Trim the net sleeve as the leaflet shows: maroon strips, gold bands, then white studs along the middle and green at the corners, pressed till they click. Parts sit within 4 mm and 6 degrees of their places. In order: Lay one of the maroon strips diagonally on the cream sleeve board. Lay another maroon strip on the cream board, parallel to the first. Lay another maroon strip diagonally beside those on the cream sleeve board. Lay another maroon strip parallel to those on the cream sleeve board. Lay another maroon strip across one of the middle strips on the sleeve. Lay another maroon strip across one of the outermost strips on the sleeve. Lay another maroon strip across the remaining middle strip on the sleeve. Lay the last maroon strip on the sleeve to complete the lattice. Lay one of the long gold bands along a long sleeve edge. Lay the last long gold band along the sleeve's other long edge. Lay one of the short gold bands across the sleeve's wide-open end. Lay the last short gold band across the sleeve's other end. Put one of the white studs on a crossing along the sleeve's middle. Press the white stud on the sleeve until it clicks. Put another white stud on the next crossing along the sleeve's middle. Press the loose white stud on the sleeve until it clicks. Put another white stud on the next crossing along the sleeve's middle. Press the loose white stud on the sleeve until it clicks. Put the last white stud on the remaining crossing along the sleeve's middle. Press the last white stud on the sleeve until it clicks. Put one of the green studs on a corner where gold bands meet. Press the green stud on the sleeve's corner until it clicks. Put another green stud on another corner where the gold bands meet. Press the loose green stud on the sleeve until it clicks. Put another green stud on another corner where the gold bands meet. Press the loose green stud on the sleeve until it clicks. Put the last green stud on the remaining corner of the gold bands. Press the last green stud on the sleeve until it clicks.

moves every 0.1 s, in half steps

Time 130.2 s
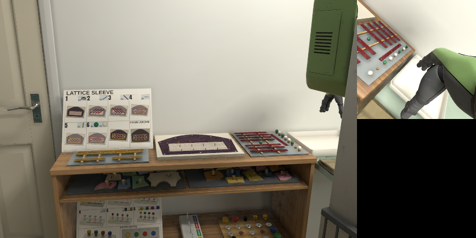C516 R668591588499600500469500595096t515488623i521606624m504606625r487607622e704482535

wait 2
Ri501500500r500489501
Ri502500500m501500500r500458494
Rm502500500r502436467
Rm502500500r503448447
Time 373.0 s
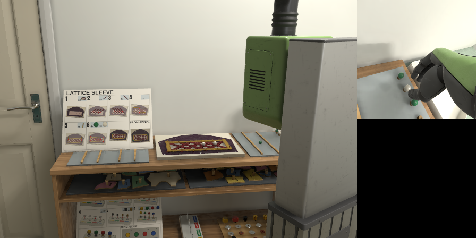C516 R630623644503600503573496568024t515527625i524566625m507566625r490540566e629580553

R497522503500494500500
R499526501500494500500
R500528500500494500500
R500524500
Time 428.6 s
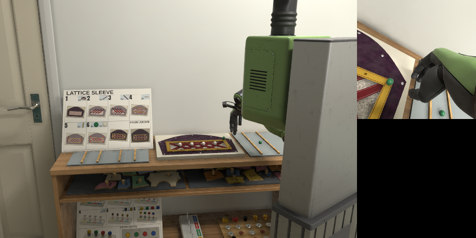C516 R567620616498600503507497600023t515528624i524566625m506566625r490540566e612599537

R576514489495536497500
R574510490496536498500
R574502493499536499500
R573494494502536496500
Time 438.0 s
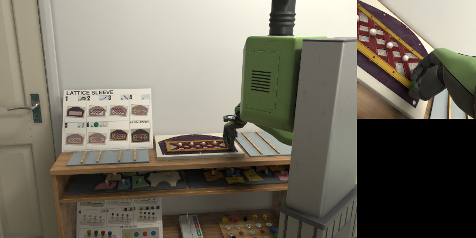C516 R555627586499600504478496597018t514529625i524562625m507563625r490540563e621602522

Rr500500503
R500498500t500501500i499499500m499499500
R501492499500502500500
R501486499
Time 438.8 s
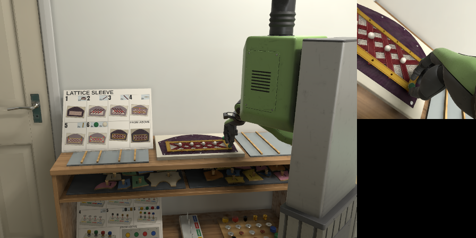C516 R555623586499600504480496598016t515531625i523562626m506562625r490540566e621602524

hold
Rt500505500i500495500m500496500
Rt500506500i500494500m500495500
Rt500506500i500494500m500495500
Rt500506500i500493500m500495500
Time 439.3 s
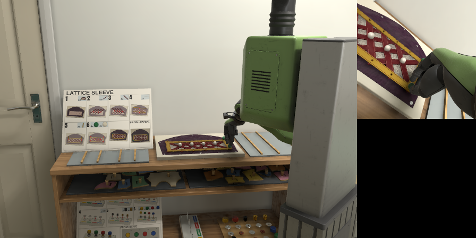C516 R555623586499600504480496598006t515536625i523557626m506558625r490540566e621602524

Rt500506500i500494500m500495500
Rt500506499i500495499m500495499
Ri500496498m500498499
R500504500t501508497i499495498m500497498r500500499
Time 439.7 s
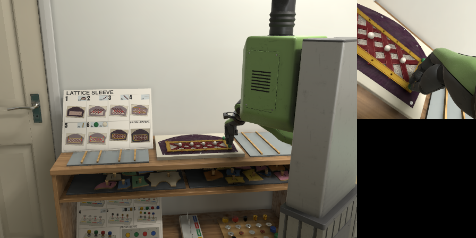C516 R555623586499600504480496598000t515542625i524551626m506552625r490540566e621602524

R500508500i499496499m500498499r500500497
R500512500500498500500t500504499i499497500m500499500
R503514500t501508497i498495498m500498499r500500497
R504520502t501513495i498493497m500496498r500500497
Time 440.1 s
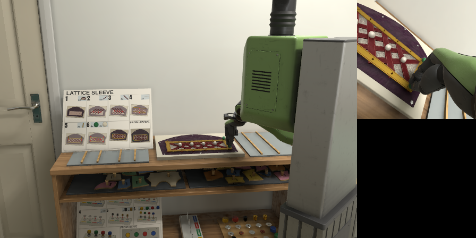C516 R555624586499600505479495598000t515543624i524550626m506551624r490540563e621602523

R505524503t502514495i498493497
R508528503t501508497i499496498m500499500r500500497
R505530503t501506498i499497499r500501498
R507532505
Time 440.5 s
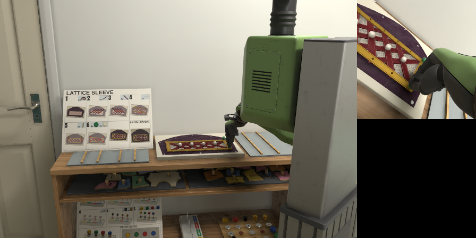C516 R555625586498600506479494597000t515543624i524549625m506551623r490541559e622602523

R508532503
Rt501507498r500500501
hold
hold
R505522503
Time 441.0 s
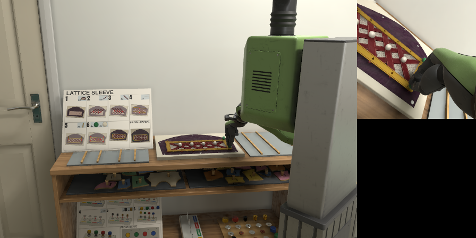C516 R555625586498600506479493597000t515543624i524549625m506551623r490541560e622602523

R503514503
R500504503r500501499
R499498501
R499498501t501502499i500501500m500502501r500500501
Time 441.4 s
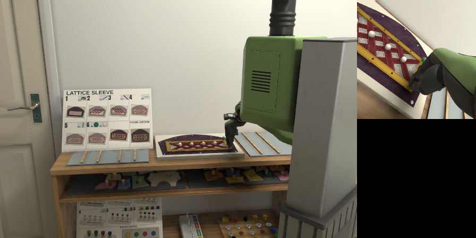C516 R555624586499600505479495598000t514543624i524549625m506551624r490542559e621602523

Rt501495500i501509501m501507501r500499505
R497502500t501490500i500512500m501511501r500498507
R499506501t501490500i501512500m501511501r500499505
R499510501i501512500m500510502
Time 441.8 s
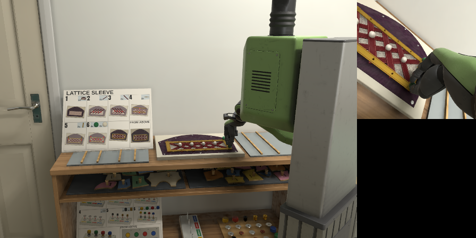C516 R555625586499600504479496598009t515535624i524558626m507560625r490540565e621602523

R500512500500498500500i500505499m500504501r500500501
R500510500m500500501
R499508501500498500500m500498500
R499506501
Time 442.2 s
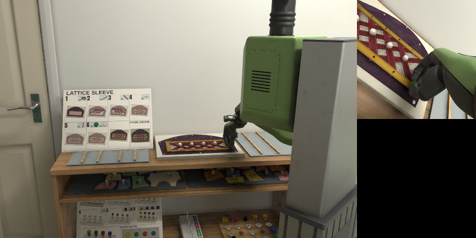C516 R555627586499600504478496597016t516532624i524562625m507563626r490540566e621602522

hold
hold
Rt499502501i500497501m500495500
Rt499503501
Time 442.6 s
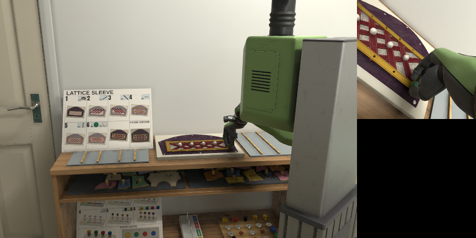C516 R555627586499600504478496597014t515532624i524561626m506560626r490540566e621602522

Rt500504500i500496500m500495500
Rt500506500i500494500m500500499
Rt500501499i500494499m500500499
hold
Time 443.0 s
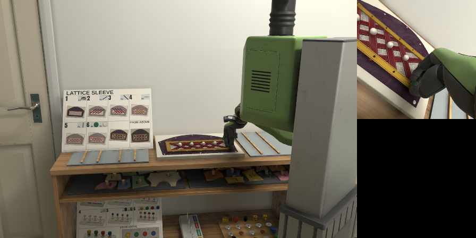C516 R555627586499600504478496597010t515534625i524557626m507560625r490540566e621602522

Rt501506498i499498499m500495499r500500499
Rr500500497
hold
R500498500r500500497
R500496500r500501498
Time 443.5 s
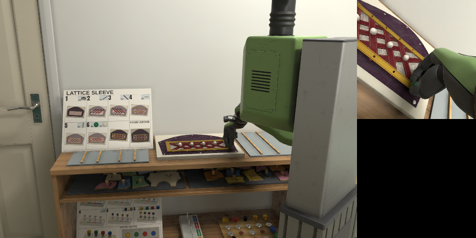C516 R555627586499600504478496597009t515534625i524558626m507559626r490540563e621602522

R500494500r500501498
R499494499
R499494499
hold
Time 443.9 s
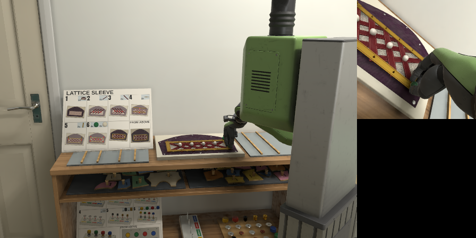C516 R555626586499600504478496597009t515534625i524558626m507559626r490541561e621602522

hold
hold
R500494500500502500500t500503499i500499499m500498499
R499490499t500499500i500501500m500499500
R499490499t500498500i500502500m500502500
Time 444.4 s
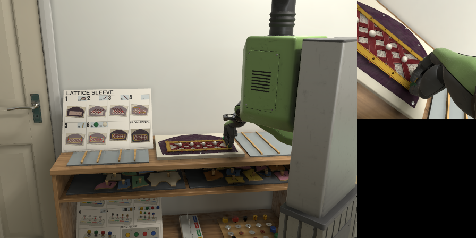C516 R555625586499600504479496598008t515535624i524558625m507558626r490541561e621602523

R500490500t500496500i500504500m500504500
R500488503501502501500t500494500i500507500m500507500r500500501
R495482510503502503500t500494500i500508500m500507500r500499503
R489472523505504503500t500496500r500499504
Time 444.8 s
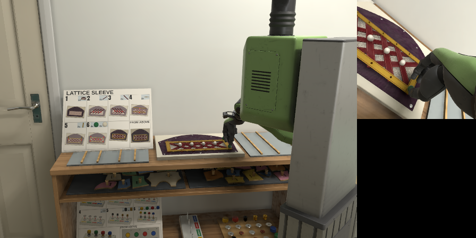C516 R554622588498600506480494598022t515528625i524565625m507566626r490540563e620602524

R485468540507506505500i500502500m499502499
R492480563505514503500r500500502
R506498583500522500500
R518508596496530498500
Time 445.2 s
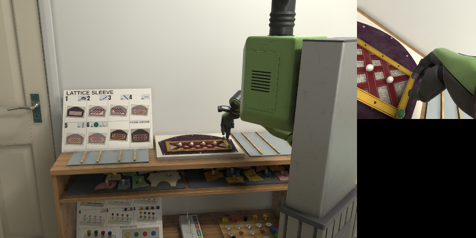C516 R553619602498600508492492599024t515527624i524566625m506566625r490540566e615600533

R525510598495534497500
R526508581496528498500
R524508554496520498500
R517504528499512499500
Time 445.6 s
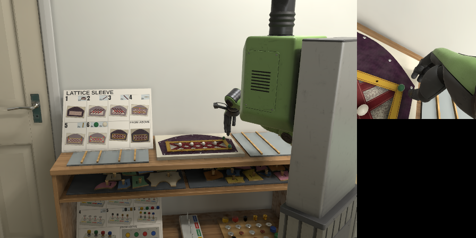C516 R558621617500600504510496599024t515527624i524566625m506566625r490540566e610597543

hold
hold
hold
hold
B500500492
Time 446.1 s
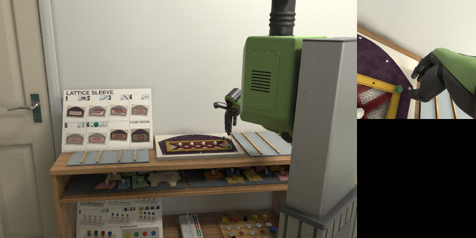C516 R558621617500600504511496599024t515527624i524566625m506566625r490540566e610596544

B500500479
R501500499 B500500462
B500500448
R503500500 B500500436
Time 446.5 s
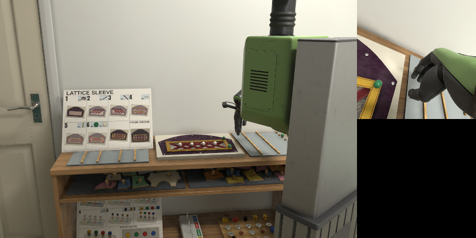C516 R574621618501600504520495598024t515527624i524566625m506566625r490540566e618596540

B500500429
R501500499 B500500426
B500500426
B500500429
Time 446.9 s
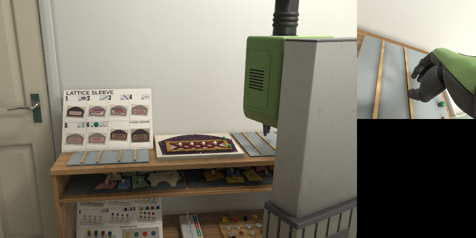C516 R608621614502600504541495591024t515527624i524566625m506566625r490540566e635596529

B500500435
B500500446
B500500460
R499498501 B500500475
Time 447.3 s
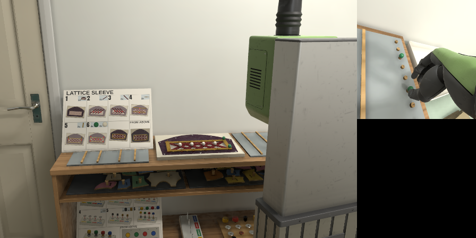C516 R632621607502600504555495584024t515527624i524566625m506566625r490540566e645596518

hold
R496500501
hold
hold
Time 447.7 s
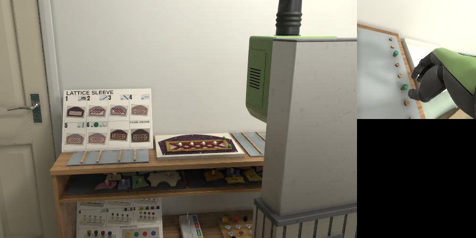C516 R634621606502600504556496583024t515527624i524566625m506566625r490540566e646596517

hold
R500502500
R497508505500496500500
R495516510500494500500
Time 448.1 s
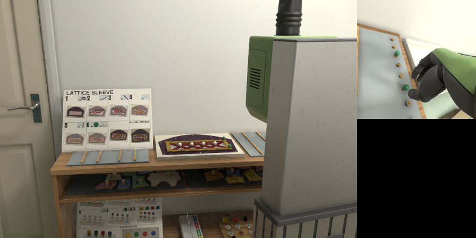C516 R634622606502600504555496584024t515527624i524566625m506566625r490540566e646596517

R495522510500492500500
R497524505500494500500
R499528501500494500500
R500528500500494500500
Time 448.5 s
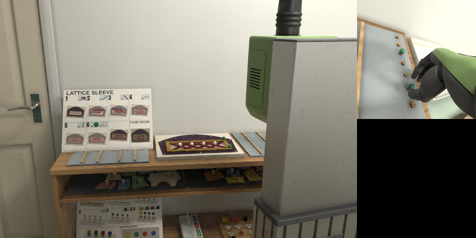C516 R633628608502600504551496586024t515527624i524566625m506566625r490540566e644597516

R500524500
R500516500500498500500
R500508500500498500500
R499504499
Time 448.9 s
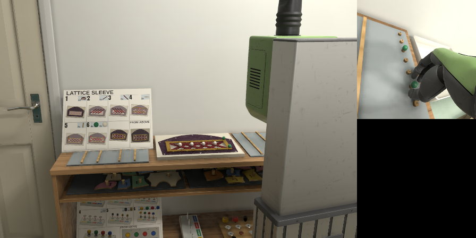C516 R634631608502600504549496587024t515527624i524566625m506566625r490540566e644598515

hold
hold
Rt500505500i500496500m500496500
Ri500495500
Rt500505500i500495500m500496500
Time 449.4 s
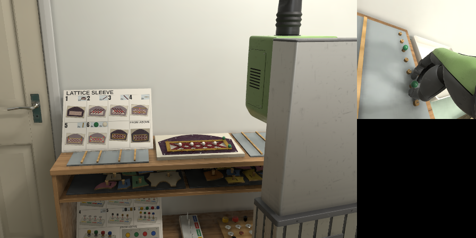C516 R634631607502600504549496587018t515530624i524563626m506564625r490540566e644598514

R500500500t500505500i500494500m500496500
Rt500504500i500495500m500496500
Rt500504500i500494500m500496500
Rt500500499i500499499m500495500
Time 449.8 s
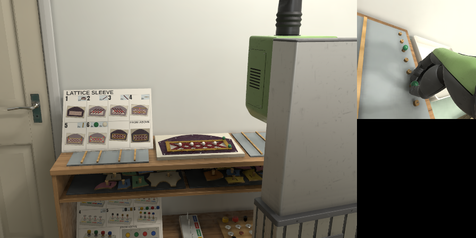C516 R634631607502600504549496587010t515534625i524558626m506559625r490540566e644598514

Ri500500499m500495500
Rt500506498i499496499m500499499
Rt500507499r500500498
Rr500500497
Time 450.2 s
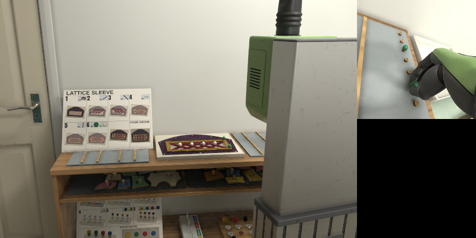C516 R634631607502600504549496587009t515534624i524557626m506558625r490540565e644598514

hold
Rr500500497
Rm500498499r500501498
hold
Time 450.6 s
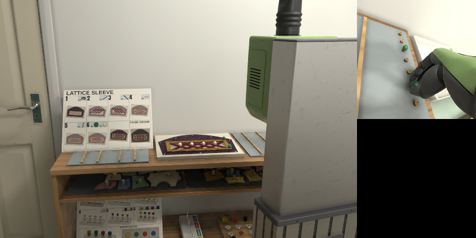C516 R634631607502600504549496587009t514534625i524557626m506559625r490541562e644598514

hold
R500496500
R500492500
R500486500
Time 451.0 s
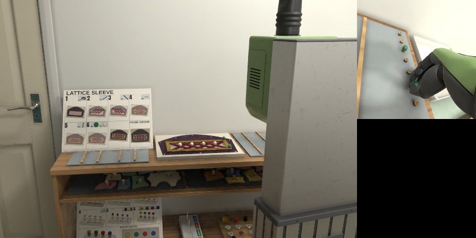C516 R634630607502600504549496587009t515534625i524557626m506559625r490541561e644598514

R499480501501502499500
R497468505
R495462512
R490470525500498500500
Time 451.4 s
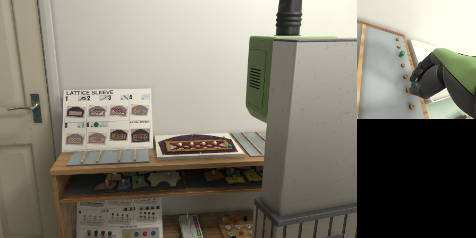C516 R633624609503600504550495586009t514534625i524557626m506559625r490541561e644597517

R482484537500492500500
R473492554499486501500t502505499r500500499
R464494564499482501500
R464494559499484501500
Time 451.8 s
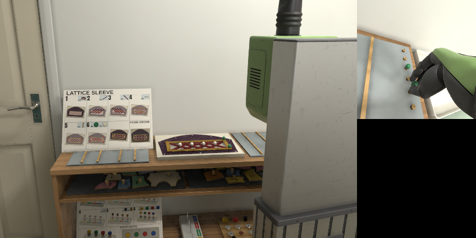C516 R628622619502600504543496590009t515534625i524557626m506559625r490541561e637596526

R472496541500488500500
R485496519
R494498505501498501500
hold
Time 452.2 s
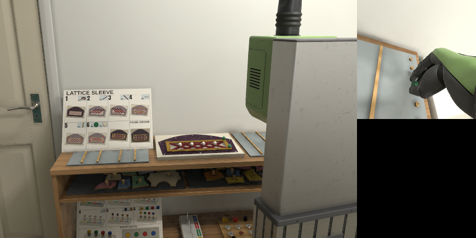C516 R624621624502600504537496593009t515534625i524557626m506559625r490541560e632594530

R500500500
hold
B500500505
B500500515
B500500528
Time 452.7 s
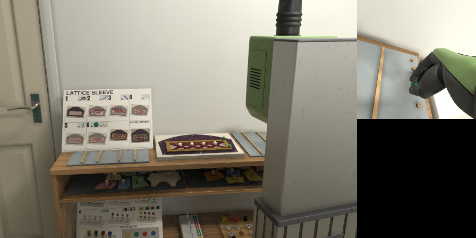C516 R621621625501600504536496593009t515534625i524557626m506559625r490541560e631594531

R496500501 B500500540
B500500550
B500500558
B500500565
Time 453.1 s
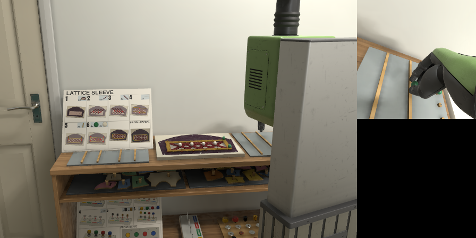C516 R597621630501600504523496597009t515534625i524557626m506559625r490541560e620595539

B500500572
R497498500 B500500577
R497498500500498500500 B500500581
B500500582
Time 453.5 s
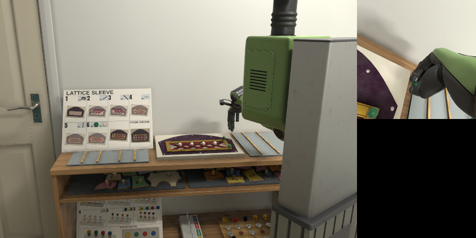C516 R559621631500600504501496600009t515534625i524557626m506559625r490541560e602594547

B500500582
R500500500 B500500580
Rt500506498m500499500 B500500577
B500500572
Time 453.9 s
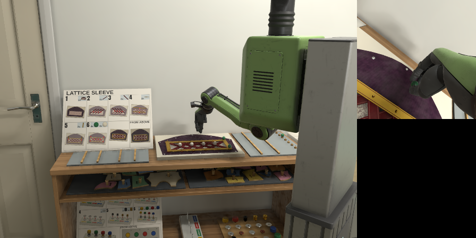C516 R519621623499600504477496597009t515534625i524557626m506559625r490541560e580594551

B500500566
B500500558
R501500499 B500500548
R503500500 B500500538
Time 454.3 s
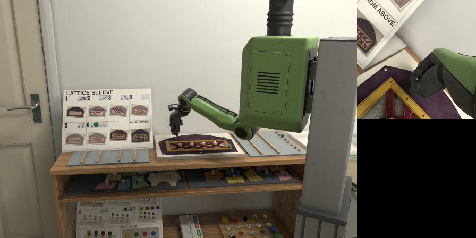C516 R491621611498600504461496592009t515535624i524558626m506559625r490541560e564594551

B500500527
B500500516
R503500500500500500500
hold
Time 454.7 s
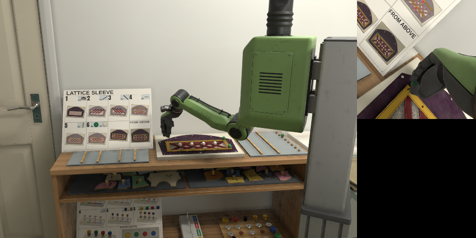C516 R484621607498600504456496590009t515535624i524558626m506559625r490541560e559594550

hold
hold
hold
R499510499500498500500
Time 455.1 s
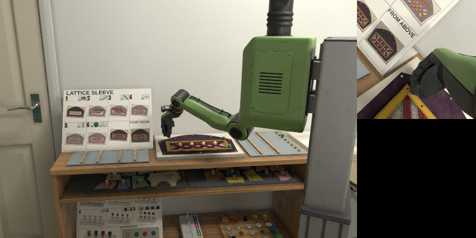C516 R484621607498600504456495590009t515535624i524558626m506559625r490541560e560595550

R497520497
R497518497
R499510499500498500500
R500506500
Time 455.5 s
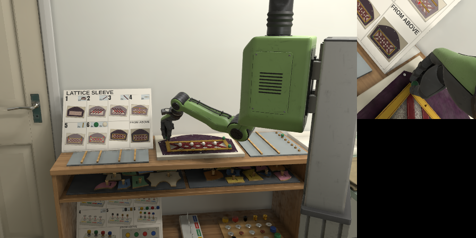C516 R484624607498600504455496589009t515535624i524558626m506559625r490541560e560595549

R500506500
R500506500t502505499i499495498m500498499
R500506500
R500506500
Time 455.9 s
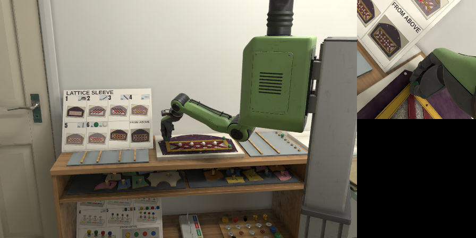C516 R484626607498600504455496589009t515534625i524557626m506559625r490541560e560595549

R500506500
hold
hold
hold
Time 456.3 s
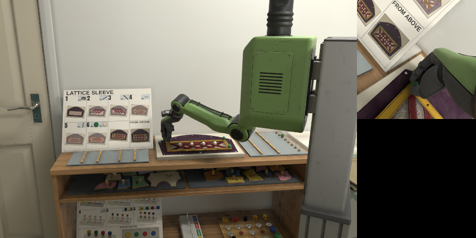C516 R484626607498600504454496589009t515534625i524557626m506559625r490541560e560596549

hold
hold
R499500499
hold
hold
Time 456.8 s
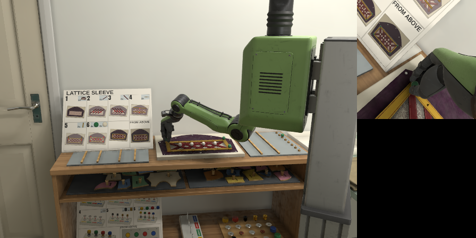C516 R484626607498600504454496589009t515534625i524557626m506559625r490541560e560596549

Rt500503500i500498500m500499500
Rt500499500i500500501m500500501
Rt500498500i500501500m500502500
Rt501497499i500503499m500503499
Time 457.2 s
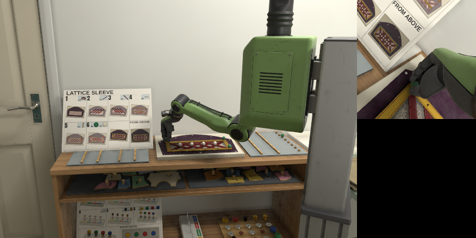C516 R484626607498600504454496589011t515533625i524558627m506559626r490541560e560596549

Rt501497500i500503499m500503499
Rt500498500i500503500
Ri500503500m500500501r500499502
Rt500501500r500499504
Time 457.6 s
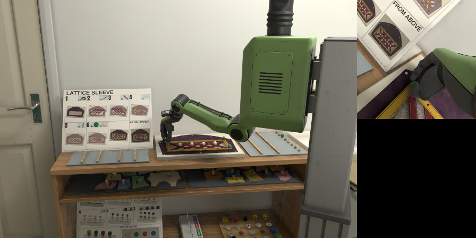C516 R483626606498600504454496589016t515530625i524561626m506562625r490541561e560596549

R500496500r500499504
R501488499r500500503
R501484499500502500500r500500502
R500484500
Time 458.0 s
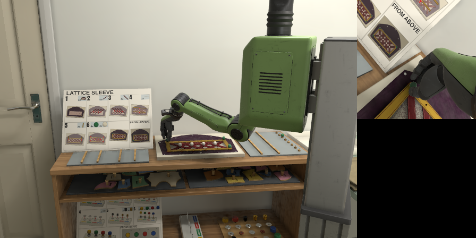C516 R484625606498600504455496589016t515531625i524562626m506562626r490540565e560595549

R500488500m500501500r500500501
hold
hold
Rt500505500i500495500m500495500
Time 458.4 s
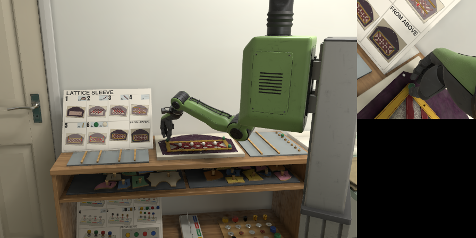C516 R484623606498600504455496589016t515531625i524562626m506562626r490540566e560595549

Rt500506500i500494500
Rt500506500i500494500m500494500
Rt500506500i500494500m500494500
Rt499505500i500494500m500494500
